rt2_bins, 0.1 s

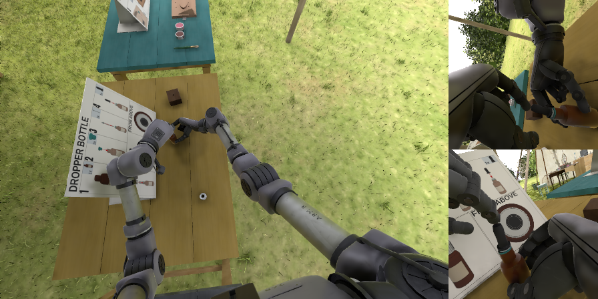R 605 107 40, -27 82 -50, 91 38 14, 27, tips 15 23 124, 22 66 125, 5 64 125, -12 43 56, -28 40 51. L 591 128 127, 61 19 -77, -51 84 -20, 17, tips 15 -25 125, 23 -71 125, 5 -43 74, -11 -40 66, -27 -38 59. Base. Camera 215 -16 748, 35 -10 -93, -28 -96 0

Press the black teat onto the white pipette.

0 128 128 128 128 128 128 223 128 128 128 128 128 128 128 128 128 128 128 128 128 128 128 128 128 126 128 128 128 215 128 128 128 128 128 128 128 128 128 128 128 128 128 128 128 128 128 128
